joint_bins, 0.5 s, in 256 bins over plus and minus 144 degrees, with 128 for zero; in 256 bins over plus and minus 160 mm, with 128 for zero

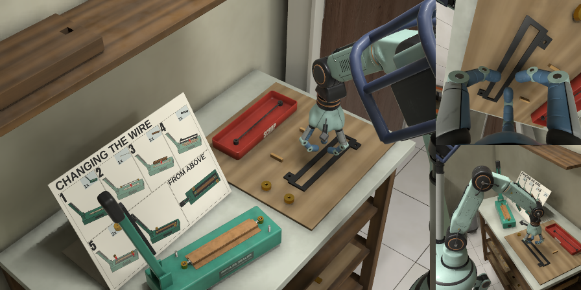R joints 18 10 110 6 49 -21, 400 -126 80, 1 2 -100, 100 -1 1, 28, tips 0 -22 133, 18 11 133, -19 11 132. Torso joints 151. Base. Camera -242 953 1214, 51 -54 -67, -75 -66 -4

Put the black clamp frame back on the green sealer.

130 132 129 129 123 125 50 128 128 128 128 128 128 128 128 128 128 128 128 128
